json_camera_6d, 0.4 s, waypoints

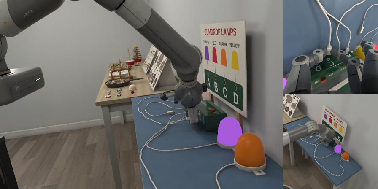R 186 82 969, 16 70 70, -14 -68 72, 7, tips 0 -22 175, 30 95 176, 0 8 177, -30 94 176. Camera 400, -12 -96 -25
{"arm": {"position": [0.186, 0.082, 0.969], "rotation": [-0.977, 0.211, 0.013, -0.138, -0.683, 0.717], "gripper": 0.007, "thumb": [0.000, -0.022, 0.175], "index": [0.030, 0.095, 0.176], "middle": [0.000, 0.008, 0.177], "ring": [-0.030, 0.094, 0.176]}}

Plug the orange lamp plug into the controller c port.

{"arm": {"position": [0.193, 0.087, 0.971], "rotation": [-0.977, 0.211, 0.023, -0.133, -0.693, 0.709], "gripper": 0.000, "thumb": [0.000, 0.007, 0.161], "index": [0.030, 0.095, 0.176], "middle": [0.000, -0.032, 0.150], "ring": [-0.030, 0.094, 0.176]}}
